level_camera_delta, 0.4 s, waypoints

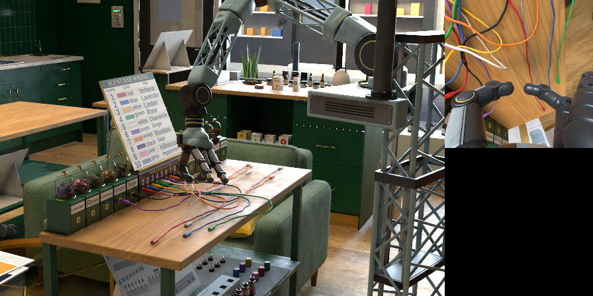R -83 592 2113, 0 97 -25, 63 -20 -75, 17, tips 0 -22 158, 30 122 159, 0 19 160, -30 124 157. Base. Camera 1569, 0 22 98, 100 -2 0

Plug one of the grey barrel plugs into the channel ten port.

R503528362507455513501t500500500i500503497m500500500r500500501 B500500500
